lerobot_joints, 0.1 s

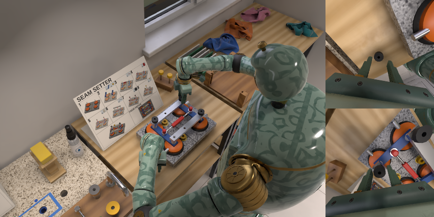R joints 56 41 -54 108 112 -131 -121, 446 -214 149, 0 0 -100, -69 73 0, 41. L joints 56 38 -75 110 93 -109 43, 396 155 61, -1 -1 -100, -86 -50 1, 43. Torso joints 366. Base. Camera 114 613 1123, 30 -57 -77, -87 -49 2
{"right_j1.pos": 55.9, "right_j2.pos": 41.0, "right_j3.pos": -54.4, "right_j4.pos": 107.8, "right_j5.pos": 111.9, "right_j6.pos": -131.4, "right_j7.pos": -121.4, "right_grip.pos": 37, "left_j1.pos": 56.2, "left_j2.pos": 38.2, "left_j3.pos": -75.0, "left_j4.pos": 109.7, "left_j5.pos": 93.4, "left_j6.pos": -109.1, "left_j7.pos": 42.8, "left_grip.pos": 39, "t1.pos": 366.0, "forward.pos": 0.0, "left.pos": 0.0, "turn_left.pos": 0.0}

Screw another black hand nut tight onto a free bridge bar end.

{"right_j1.pos": 53.7, "right_j2.pos": 39.5, "right_j3.pos": -51.2, "right_j4.pos": 107.7, "right_j5.pos": 112.9, "right_j6.pos": -135.7, "right_j7.pos": -146.8, "right_grip.pos": 37, "left_j1.pos": 56.2, "left_j2.pos": 38.2, "left_j3.pos": -75.0, "left_j4.pos": 109.8, "left_j5.pos": 93.4, "left_j6.pos": -109.2, "left_j7.pos": 42.9, "left_grip.pos": 39, "t1.pos": 365.7, "forward.pos": 0.0, "left.pos": 0.0, "turn_left.pos": 0.0}
